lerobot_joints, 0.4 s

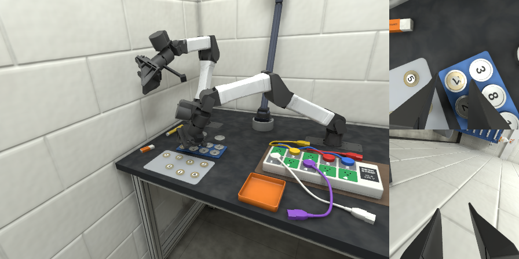R joints -6 -21 112 23 94 61, 450 -312 289, 90 -16 -40, 43 45 79, 44. L joints 53 62 39 56 70 113, 344 -243 46, -6 -50 -87, -84 50 -23, 50. Camera 1014 251 455, -77 -50 -40, -52 85 -7
{"right_j1.pos": -5.9, "right_j2.pos": -20.9, "right_j3.pos": 111.9, "right_j4.pos": 22.7, "right_j5.pos": 93.5, "right_j6.pos": 60.6, "right_grip.pos": 59, "left_j1.pos": 53.4, "left_j2.pos": 61.8, "left_j3.pos": 39.2, "left_j4.pos": 56.4, "left_j5.pos": 69.9, "left_j6.pos": 113.4, "left_grip.pos": 67}

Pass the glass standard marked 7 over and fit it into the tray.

{"right_j1.pos": -5.9, "right_j2.pos": -20.9, "right_j3.pos": 111.9, "right_j4.pos": 22.7, "right_j5.pos": 93.5, "right_j6.pos": 60.6, "right_grip.pos": 58, "left_j1.pos": 49.7, "left_j2.pos": 52.9, "left_j3.pos": 45.5, "left_j4.pos": 56.0, "left_j5.pos": 71.8, "left_j6.pos": 111.2, "left_grip.pos": 67}
